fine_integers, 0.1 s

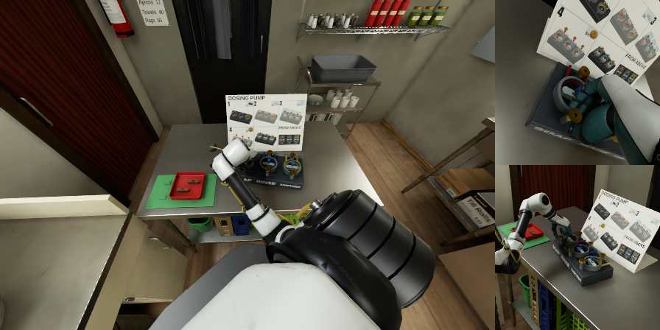R 430 -348 104, 0 0 -100, 55 -83 0, 18, tips 15 30 124, 24 63 125, 6 63 125, -10 40 63, -21 39 57. Base. Head -40 50. Camera 50 -53 682, 49 -41 -77, -64 -77 0
43001,-34800,10399,-30050,-9087,-49,1827,1468,2967,12395,2382,6306,12521,610,6282,12492,-975,3997,6320,-2081,3922,5663,0,0,0,-6980,8715

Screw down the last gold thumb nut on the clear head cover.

43041,-34846,10410,-31155,-3836,-60,225,1701,4849,11787,2259,5453,12243,543,5468,12166,-978,4001,6092,-2011,3919,5527,-6,-12,0,-6974,8716
